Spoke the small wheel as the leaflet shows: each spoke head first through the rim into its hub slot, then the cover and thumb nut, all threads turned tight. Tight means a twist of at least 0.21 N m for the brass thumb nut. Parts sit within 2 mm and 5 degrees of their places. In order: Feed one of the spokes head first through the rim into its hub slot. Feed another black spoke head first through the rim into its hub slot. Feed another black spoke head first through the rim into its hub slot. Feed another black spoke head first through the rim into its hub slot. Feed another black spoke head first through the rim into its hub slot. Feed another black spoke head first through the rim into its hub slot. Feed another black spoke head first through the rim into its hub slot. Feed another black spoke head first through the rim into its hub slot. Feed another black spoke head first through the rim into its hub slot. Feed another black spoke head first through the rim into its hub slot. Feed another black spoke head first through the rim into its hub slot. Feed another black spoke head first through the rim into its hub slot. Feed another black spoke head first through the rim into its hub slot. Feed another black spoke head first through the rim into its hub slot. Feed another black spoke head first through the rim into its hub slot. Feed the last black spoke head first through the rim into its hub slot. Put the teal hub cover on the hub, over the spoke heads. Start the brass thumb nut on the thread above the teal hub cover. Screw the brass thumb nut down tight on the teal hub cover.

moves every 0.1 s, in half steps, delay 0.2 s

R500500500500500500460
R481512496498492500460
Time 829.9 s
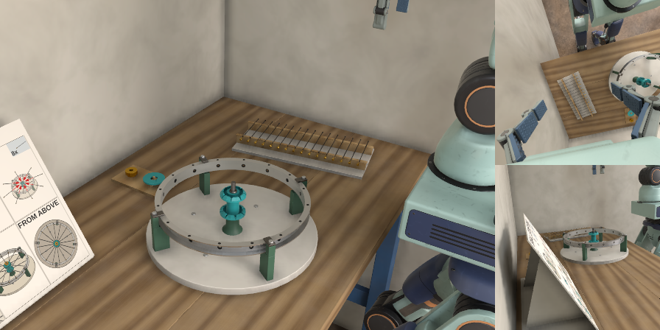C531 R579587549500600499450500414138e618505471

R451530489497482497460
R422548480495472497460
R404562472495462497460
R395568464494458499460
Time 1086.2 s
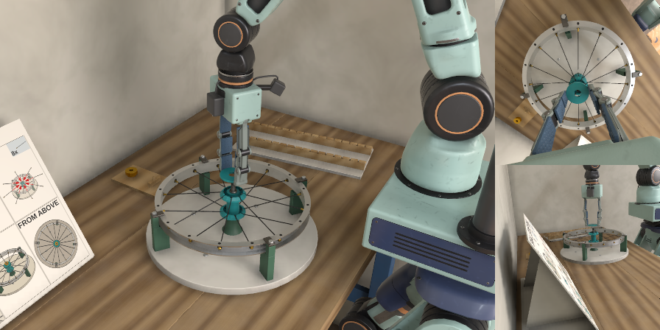C531 R498647492500600501550500413050e553511473

hold
R500506500
R500512500
R500518500
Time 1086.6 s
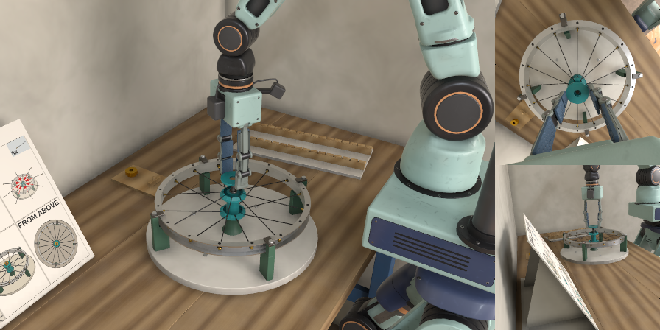C531 R498648492501600500550500413050e552512473

R500522500
R498520500
R498516500
R500512500
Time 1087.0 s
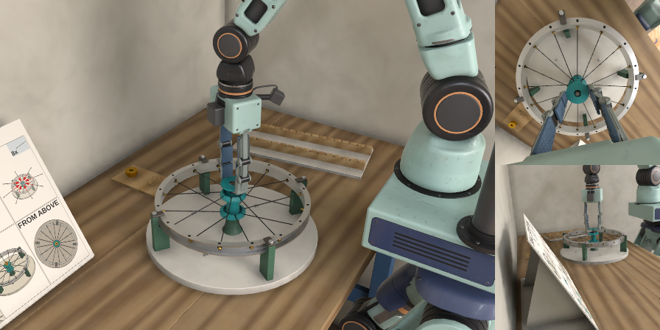C531 R499651491501600500550499413050e550513474

R500508500
R500506500
R500506500
hold
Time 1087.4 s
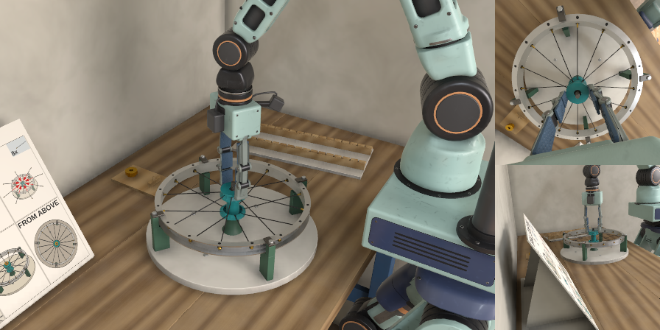C531 R498654491501600500550499413050e547514474

hold
R500502500500500500512
hold
hold
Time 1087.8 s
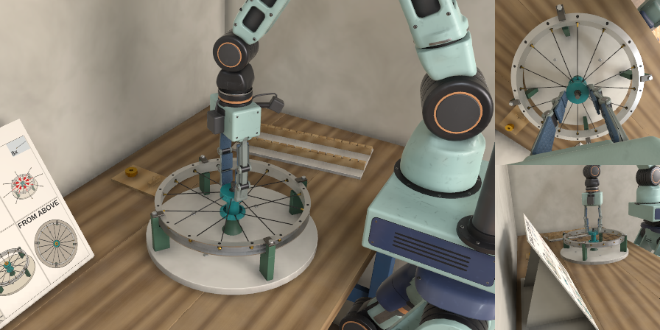C531 R498655491501600500550500413050e547514474

hold
R498492500
R496480499
R479466503
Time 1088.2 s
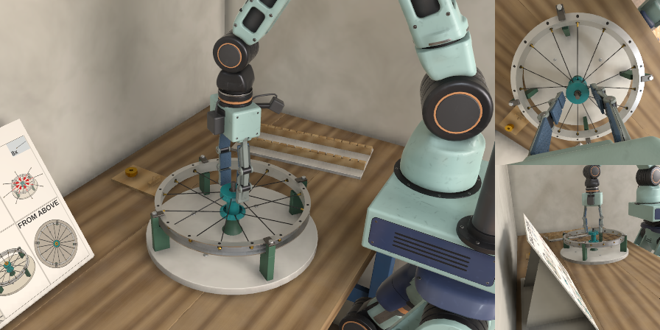C531 R498655491501600500550500413062e547514474

R449454509
R422458525
R407476549500496500500
R406498569500490500500
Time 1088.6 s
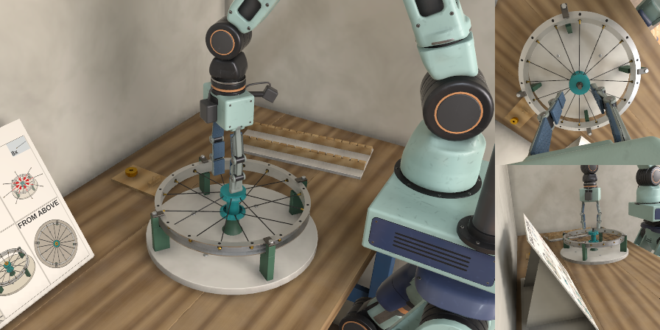C531 R490647493501600500550500413062e547514474

R411512582500488502500e432550538
R416522588502488502500e435556543
R418526590503486503500e439562550
R422534591503486505500e445568553
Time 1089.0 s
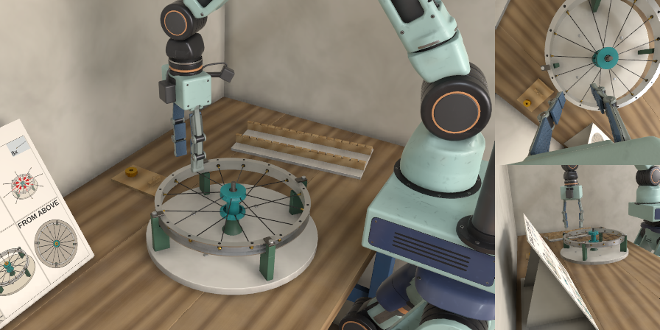C531 R470646509501600500556499417062e532525483

R424540591503486505500e447576554
R425544585501486504500e447588554
R421548585502488502500
R425550577502490500500
